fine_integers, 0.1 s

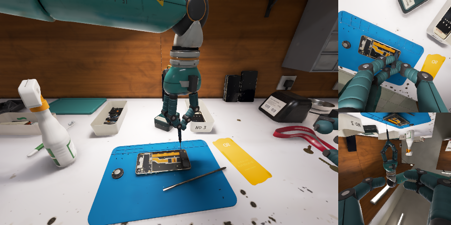R 338 -223 932, 50 87 0, -87 50 -1, 33, tips 0 -26 130, 12 25 131, -12 24 131. L 476 -34 862, 0 1 -100, 45 -89 -1, 0, tips 0 9 145, 12 -7 147, -12 3 143. Base. Head -1 29. Camera 199 -1 1047, 88 -1 -48, -1 -100 0
33802,-22252,93215,-8206,14107,8116,3343,0,-2597,12968,1151,2467,13113,-1151,2445,13069,47619,-3374,86228,-30484,-7211,-23,0,0,879,14531,1151,-733,14692,-1151,277,14334,0,0,0,-102,4975

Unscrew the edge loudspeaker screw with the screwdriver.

33835,-22228,93202,-8205,14109,8116,3367,0,-2563,12999,1152,2476,13104,-1151,2495,13050,47618,-3374,86128,-30285,-8006,-19,0,0,-237,14025,1152,999,13864,-1151,572,14199,-7,-7,1,-102,4946
